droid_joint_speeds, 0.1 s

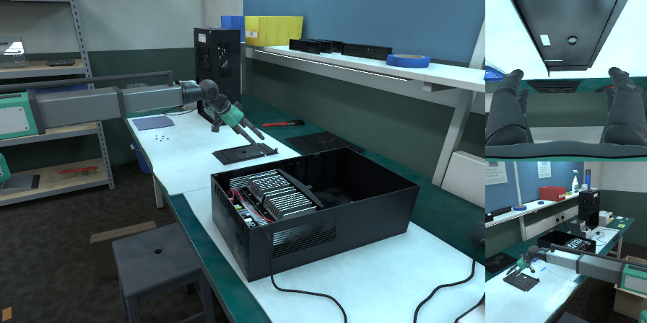R joints -50 184 163 -5 -49 -82, 692 752 849, 47 46 -75, -70 71 0, 126, tips 18 -74 147, 18 74 147, -18 74 147, -18 -74 147. Torso joints 704. Camera 1002 -312 1267, -27 86 -44, 95 30 1

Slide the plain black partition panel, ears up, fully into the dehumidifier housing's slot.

[0.00, 0.007, 0.007, 0.01, -0.09, -0.01, 0.00, 0.000, 0.000, 0.000, 0.000, 0.000, 0.000, 0.000, 0.000, 0.000, 0.000, 0.000, 0.000, -0.098]
